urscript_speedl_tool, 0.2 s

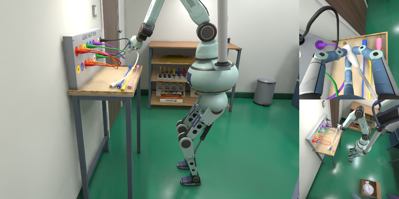R -135 264 1724, -46 60 66, 54 77 -32, 16, tips 0 -14 143, 16 6 145, -15 6 144. Base. Camera 1245, 1 36 93, 100 -1 0

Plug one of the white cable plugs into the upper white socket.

speedl(in_tool([-0.074, -0.114, -0.051, 0.20, -0.47, -0.78]), a=5)
rq_move(253)
set_thumb([0.000, 0.000, 0.000])
set_index([0.000, 0.000, 0.000])
set_middle([0.000, 0.000, 0.000])
set_base([0.000, 0.000, 0.00])
